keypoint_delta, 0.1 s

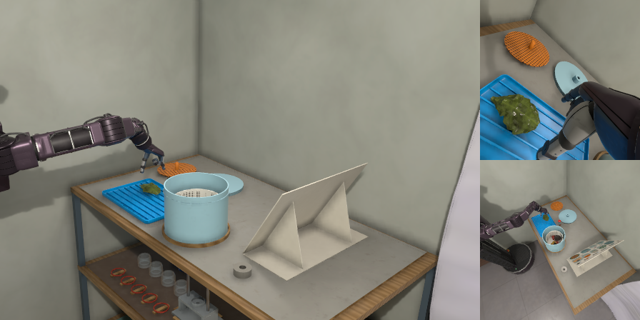R -314 707 1794, -5 100 -4, 78 7 62, 57, tips 12 -8 104, 12 86 105, 6 37 63, -8 34 55, -18 33 50. Base. Camera 835, 1 34 94, 100 -4 0

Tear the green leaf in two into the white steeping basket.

R487526526495500517502499490t500501500i500499500m500500500r500500500l500500500 B500500500
